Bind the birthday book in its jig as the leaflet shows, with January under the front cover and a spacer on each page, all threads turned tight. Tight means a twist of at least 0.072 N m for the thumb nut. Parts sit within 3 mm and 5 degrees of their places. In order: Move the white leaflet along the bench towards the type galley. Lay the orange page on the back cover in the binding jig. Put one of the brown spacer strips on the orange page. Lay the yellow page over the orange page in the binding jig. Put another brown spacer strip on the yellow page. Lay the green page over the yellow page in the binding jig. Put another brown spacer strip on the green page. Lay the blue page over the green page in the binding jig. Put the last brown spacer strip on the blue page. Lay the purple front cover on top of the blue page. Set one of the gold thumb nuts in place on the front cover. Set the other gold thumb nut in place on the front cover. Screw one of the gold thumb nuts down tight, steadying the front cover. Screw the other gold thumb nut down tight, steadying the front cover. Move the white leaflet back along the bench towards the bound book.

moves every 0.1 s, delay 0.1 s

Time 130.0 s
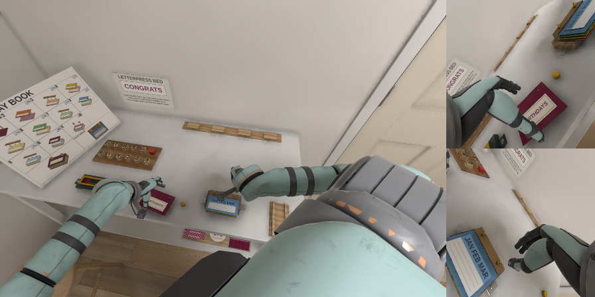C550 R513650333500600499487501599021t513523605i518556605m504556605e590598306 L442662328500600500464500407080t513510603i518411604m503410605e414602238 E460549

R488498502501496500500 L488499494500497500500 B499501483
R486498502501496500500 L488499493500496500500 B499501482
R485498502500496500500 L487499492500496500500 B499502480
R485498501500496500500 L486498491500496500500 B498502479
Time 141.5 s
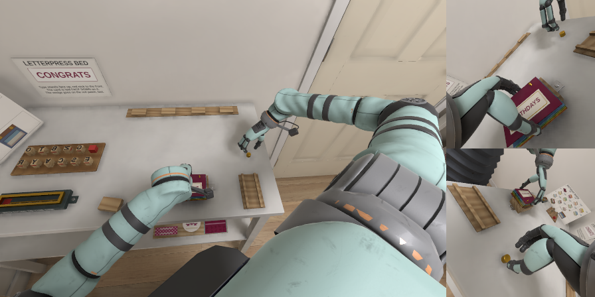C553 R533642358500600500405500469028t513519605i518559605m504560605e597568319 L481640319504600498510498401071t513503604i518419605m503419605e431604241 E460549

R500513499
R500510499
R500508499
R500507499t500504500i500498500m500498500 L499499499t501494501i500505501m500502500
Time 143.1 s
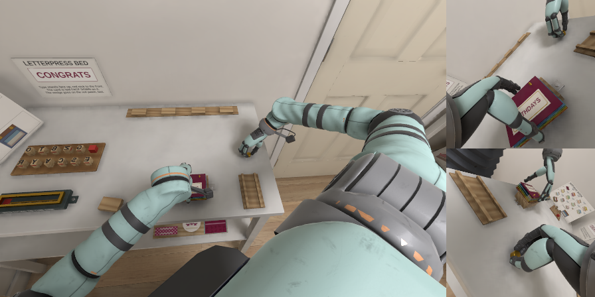C553 R533650358500600500405500469011t513528604i517552605m503552605e595573318 L480640320504600498510498401080t513511603i518410604m503411605e431604241 E460549

R500496499i500496499 L500489498
R500492499m500498499 L499481497
R500487499i500495499 L492475490500505500500
R499483499t500506498 L483473481500510501500
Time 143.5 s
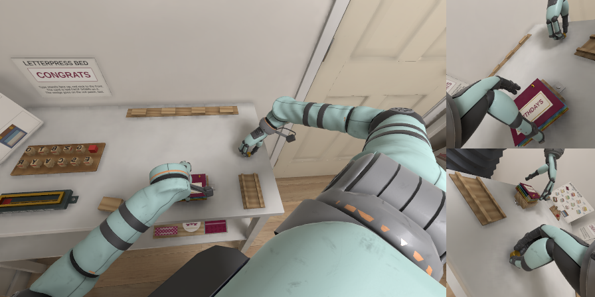C553 R533649358500600500405500469011t513528604i518552605m503552605e596572318 L480636319504600498510498401080t513511603i518410604m503411605e431604242 E460549

R499481498 L472481470501516502500e460496481
R500482498 L464491460502522503500e448494469
R500488498 L461495456501524503500
L460495456500525501500
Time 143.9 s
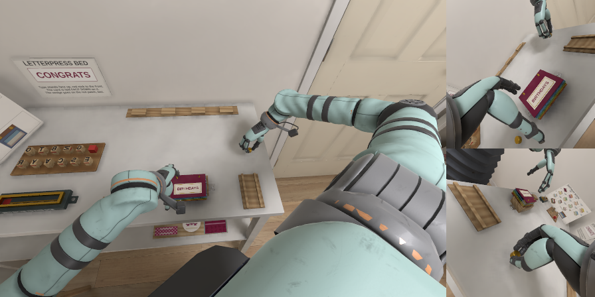C553 R533642358500600500405500469011t512528604i518551605m503552605e598566318 L467628305500600500482500402080t513511603i518410604m503411605e409601228 E460549

L460495456499525500500
L460495456499525500500
R500498499t501507498m500498499 L460495457499525500500
Ri499495498 L460495457499524500500e471474452
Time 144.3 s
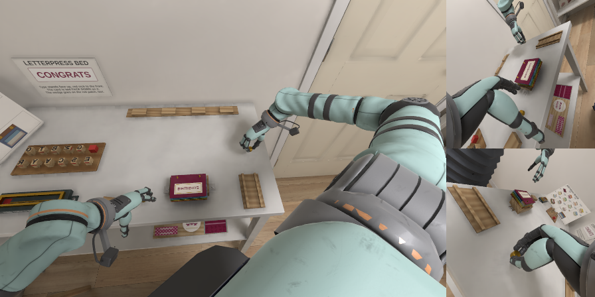C553 R533641358500600500405500469011t512528604i518551605m503552605e598566318 L450626287500600500447500415080t513511603i518410604m503411605e390592208 E460549

L464495461500521499500
L470496467500518499500
L478497476499513500500
L485497485499509500500
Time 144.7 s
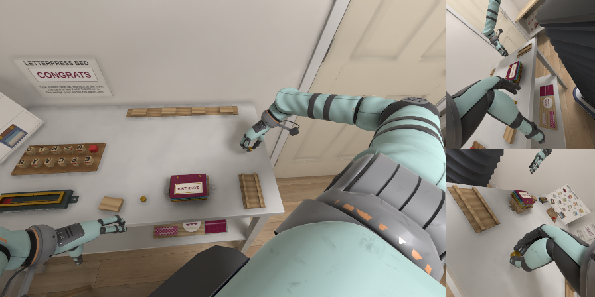C553 R533641358500600500405500469011t513528604i518551605m503551605e598567319 L435625272500600501425501434080t513511603i518410604m503411605e383583192 E460549

L493499492
L498499497
hold
hold
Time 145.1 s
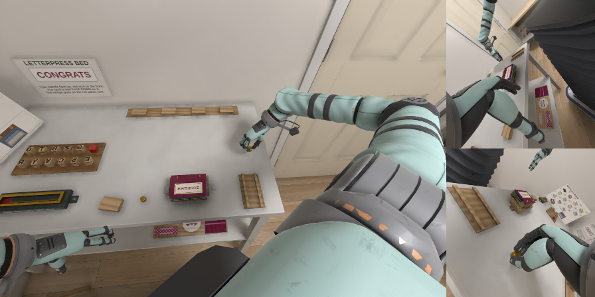C553 R533641358500600500405500469011t513528604i518551605m503551605e598567319 L433624269500600500421500439080t513511603i518410604m503411605e382581191 E460549

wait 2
R500490499
R498481498499499499500
R490475492499494499500
R480474484500488500500
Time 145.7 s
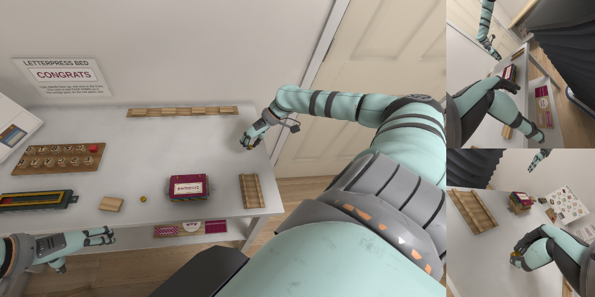C553 R532636358501600499406500467011t513528604i518551605m503551605e598562320 L432624269500600500421500439080t513511603i518410604m503411605e382581191 E460549

R469482476500481500500
R459493469500476500500
R455498467500473500500
R454498466500473500500
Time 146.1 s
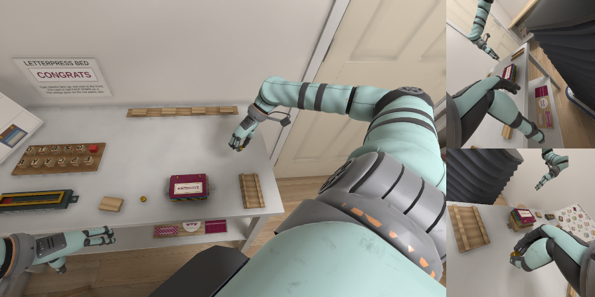C553 R517631347501600500420501440011t513528604i518551605m503551605e590567326 L432624269500600500421500439080t513511603i518410604m503411605e382581191 E460549

R455498466500473500500
R457498467500474500500
R462499471500477500500
R469501476500481501500
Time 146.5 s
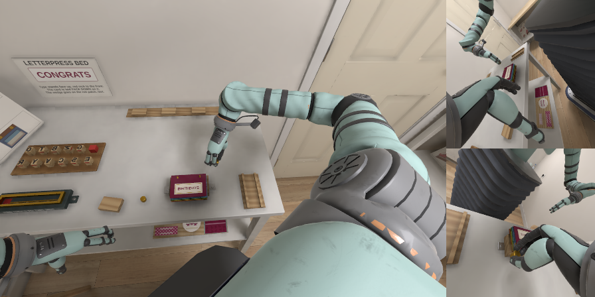C553 R498631333502600501450501413011t513528604i518551605m503551605e572577333 L433624269500600500421500439080t513511603i518410604m503411605e383581191 E460549

R479504483499488501500
R489507491499494500500
R496505496500497500500
hold
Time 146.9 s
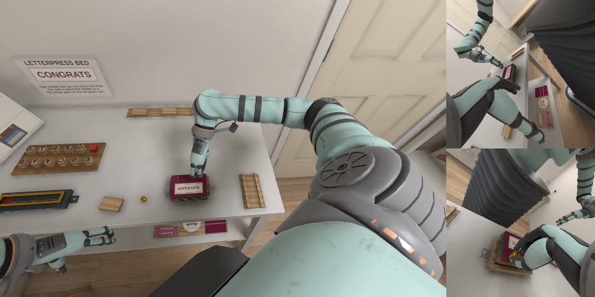C553 R490633327501600500466500406011t513528604i518551605m503551605e565581334 L433624269500600500421500439080t513511603i518410604m503411605e383581191 E460549

hold
hold
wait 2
R502498500
hold
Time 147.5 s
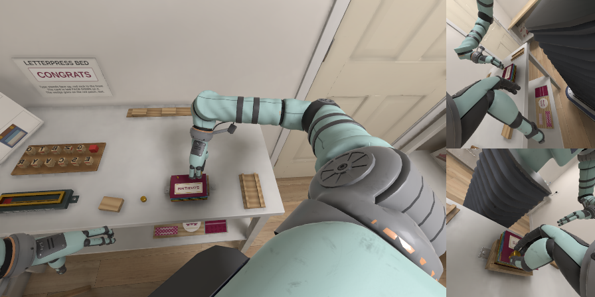C553 R490634327501600500466501406011t513528604i518551605m503551605e565581334 L433624269500600500421500439080t513511603i518410604m503411605e383581191 E460549

R501499499
hold
hold
R500499499
R500501499
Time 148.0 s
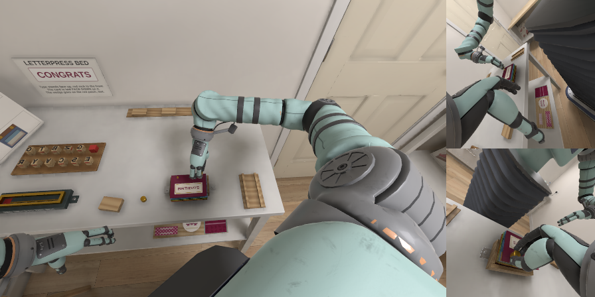C553 R490634327501600500466500406011t513528604i518551605m503551605e565581334 L433624269500600500421500439080t513511603i518410604m503411605e383581191 E460549

R500503499
R500503499
R500503499
R500503499
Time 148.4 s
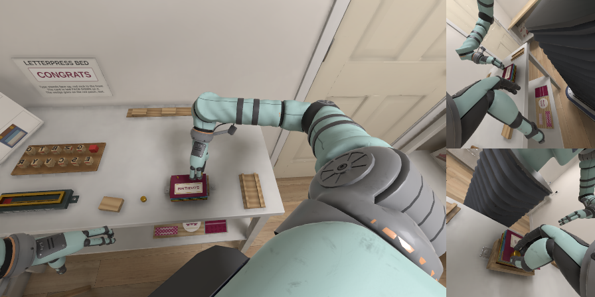C553 R490635327501600500466500406011t513528604i518551605m503551605e564582334 L433624269500600500421500439080t513511603i518410604m503411605e383581191 E460549

R501502499t500507498
hold
hold
hold
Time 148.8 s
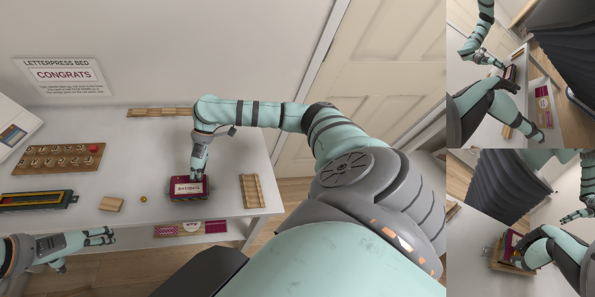C553 R490637327501600500466500406011t512528604i518551605m503552605e564582334 L433624269500600500421500439080t513511603i518410604m503411605e383581191 E460549

Rt500504499i500498499m500499500
Rt501500500i500500501m500499500
Rt500499500i500501500m500501500
Rt500498500i500502500m500502500
R500499499t500498500m500503500
Rt500497500i500503500m500503500
Rt500495500i500505500m500505500
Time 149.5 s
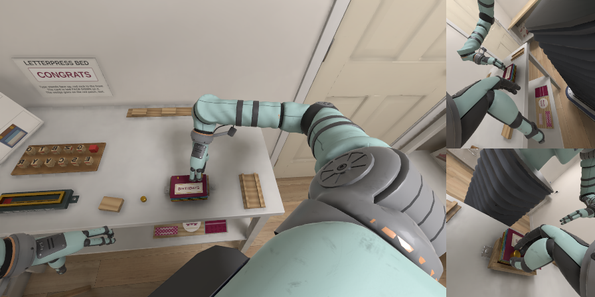C553 R490637327501600500466500406016t512525604i518554605m503554605e564582334 L433624269500600500421500439080t513511603i518410604m503411605e383581191 E460549

Rt500495500
hold
Ri500502500
R499494498
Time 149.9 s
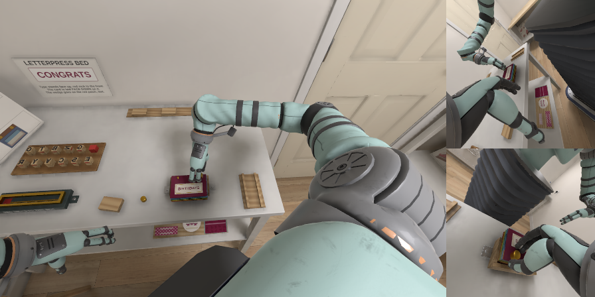C553 R490637327501600500466501406025t512521604i518558605m503558605e564582334 L433624269500600500421500439080t513511603i518410604m503411605e383581191 E460549

R495486497500499500500
R483485493500497500500
R467491488500493500500
R454496484500491500500
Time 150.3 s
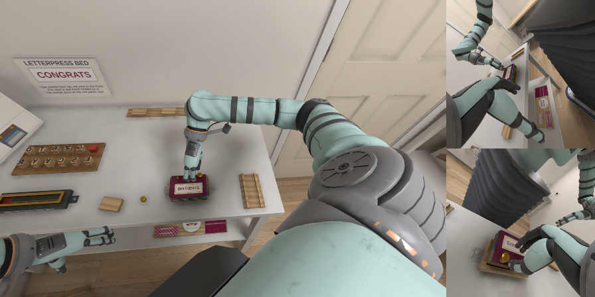C553 R482632325501600500471500404026t512520604i518559605m503558605e556582336 L433624269500600500421500439080t513511603i518410604m503411605e382581191 E460549

R446498481500490501500
R444498479500489501500t501499500i500501500m500501500
R445498479500489501500
R451504481500490501500
